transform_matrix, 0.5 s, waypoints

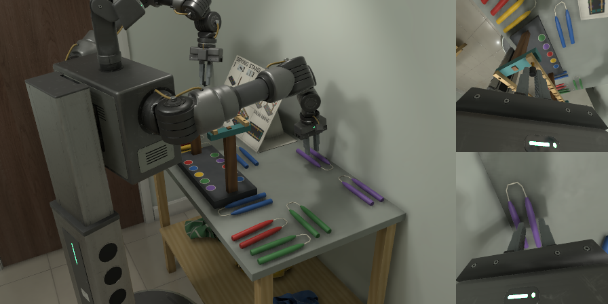R 676 -233 63, 12 -3 -99, -95 29 -12, 28. L 463 95 310, -26 -13 -96, 47 -88 -1, 12. Base. Camera -570 -1146 904, 59 65 -48, 72 -69 -4
right matrix: -0.291 -0.950 0.116 0.676 -0.957 0.289 -0.033 -0.233 -0.002 -0.121 -0.993 0.063; gripper: 0.028
left matrix: 0.840 0.474 -0.264 0.463 0.455 -0.881 -0.133 0.095 -0.296 -0.009 -0.955 0.310; gripper: 0.012
base: 0.000 0.000 0.000

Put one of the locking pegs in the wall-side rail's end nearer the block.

left matrix: 0.840 0.474 -0.264 0.462 0.455 -0.881 -0.133 0.096 -0.295 -0.008 -0.955 0.299; gripper: 0.000
